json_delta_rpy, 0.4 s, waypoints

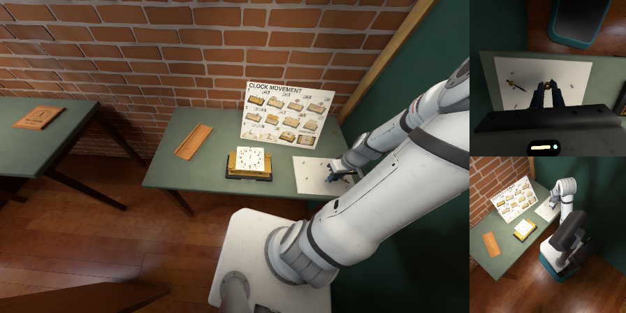R 389 -159 97, -1 -1 -100, -33 94 -1, 14. Base. Camera -9 169 708, 53 15 -83, 27 -96 0

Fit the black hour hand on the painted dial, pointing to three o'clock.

{"arm": {"position": {"x": -4.9, "y": 92.1, "z": 20.0}, "rotation": {"roll": 0.8, "pitch": 0.2, "yaw": 30.5}, "grip": 0.00}, "base": {"forward": 0.5, "left": 0.0, "turn_left": 0.0}}
